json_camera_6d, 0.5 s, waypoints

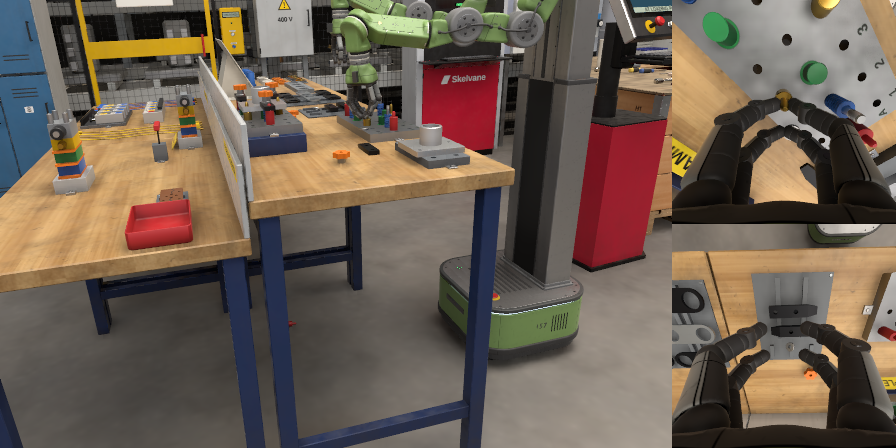R 23 -626 2005, 4 93 37, 28 34 -90, 36, tips 19 -26 146, 18 26 147, -18 26 147, -18 -26 146. L 88 -339 1606, 11 90 43, 89 10 -44, 5, tips 18 10 147, 18 -11 146, -18 -5 146, -18 6 146. Base. Camera 1225, -4 -93 -37
{"right": {"position": [0.023, -0.626, 2.005], "rotation": [0.960, -0.138, 0.242, 0.275, 0.342, -0.899], "gripper": 0.036, "thumb": [0.019, -0.026, 0.146], "index": [0.018, 0.026, 0.147], "middle": [-0.018, 0.026, 0.147], "ring": [-0.018, -0.026, 0.146]}, "left": {"position": [0.088, -0.339, 1.606], "rotation": [0.440, -0.434, 0.786, 0.891, 0.101, -0.443], "gripper": 0.005, "thumb": [0.018, 0.010, 0.147], "index": [0.018, -0.011, 0.146], "middle": [-0.018, -0.005, 0.146], "ring": [-0.018, 0.006, 0.146]}, "base": [0.000, 0.000, 0.000]}

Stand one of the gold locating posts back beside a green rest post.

{"right": {"position": [0.023, -0.626, 2.005], "rotation": [0.960, -0.138, 0.242, 0.275, 0.342, -0.899], "gripper": 0.036, "thumb": [0.019, -0.026, 0.146], "index": [0.018, 0.026, 0.146], "middle": [-0.018, 0.026, 0.147], "ring": [-0.018, -0.026, 0.146]}, "left": {"position": [0.088, -0.338, 1.606], "rotation": [0.440, -0.435, 0.786, 0.891, 0.100, -0.443], "gripper": 0.016, "thumb": [0.018, 0.017, 0.147], "index": [0.018, -0.017, 0.147], "middle": [-0.018, -0.013, 0.146], "ring": [-0.018, 0.014, 0.146]}, "base": [0.000, 0.000, -0.001]}
